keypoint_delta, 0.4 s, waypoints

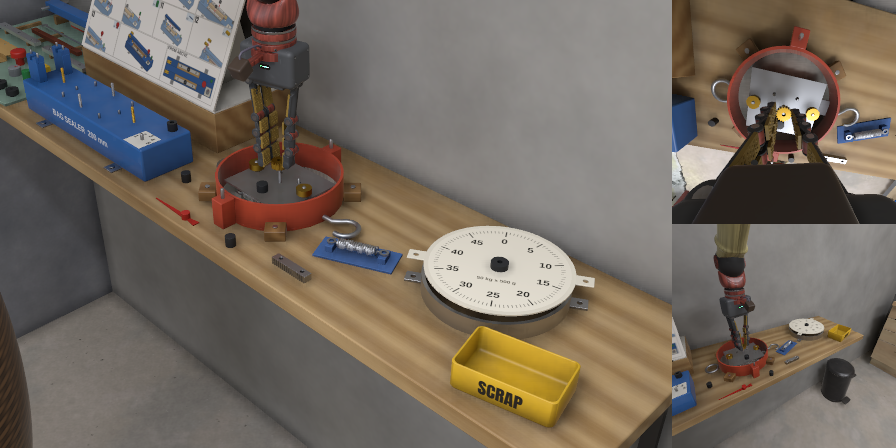R -89 642 1183, 0 100 0, 86 0 -51, 23. Camera 723, 0 55 84, 100 0 0

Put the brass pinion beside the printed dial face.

R520474466506501497496500500
